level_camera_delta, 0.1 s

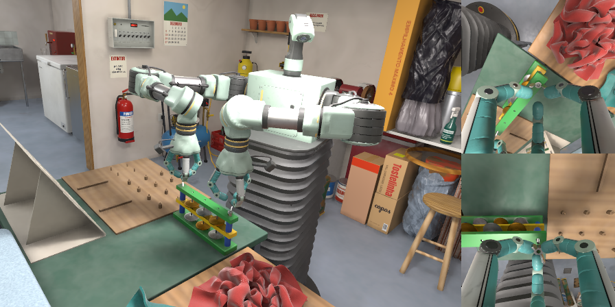R -111 451 921, -2 100 1, -23 -1 97, 11, tips 0 -14 132, 12 7 132, -11 5 132. L 36 432 766, 1 100 1, 33 0 -94, 21, tips 0 19 133, 16 -9 133, -16 -10 133. Base. Camera 1410, 3 36 93, 100 -8 0

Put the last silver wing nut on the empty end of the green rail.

R501514501500500503489t500501499i496498498m503499499 L500500500500500500499i500500500m500500500 B500500500
